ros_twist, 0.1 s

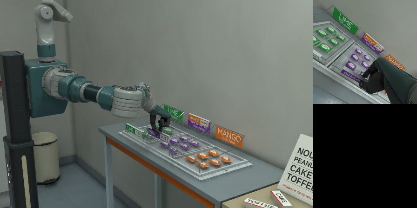R 461 -222 101, 0 0 -100, 100 3 0, 1, tips 15 32 125, 17 53 126, 6 44 69, -10 40 62, -21 40 56. Base. Camera -482 -1747 713, 50 82 -26, 85 -52 -1

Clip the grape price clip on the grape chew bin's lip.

twist: {linear: {x: -0.002, y: 0.028, z: -0.017}, angular: {x: 0.00, y: 0.00, z: 0.00}}
gripper: {position: 0.000}
thumb: {thumb_x: 0.000, thumb_y: 0.000, thumb_z: 0.000}
index: {index_x: 0.000, index_y: 0.000, index_z: 0.000}
middle: {middle_x: 0.000, middle_y: 0.000, middle_z: 0.000}
ring: {ring_x: 0.000, ring_y: 0.000, ring_z: 0.000}
little: {little_x: 0.000, little_y: 0.000, little_z: 0.000}
cmd_vel: {linear: {x: 0.000, y: 0.000}, angular: {z: 0.00}}
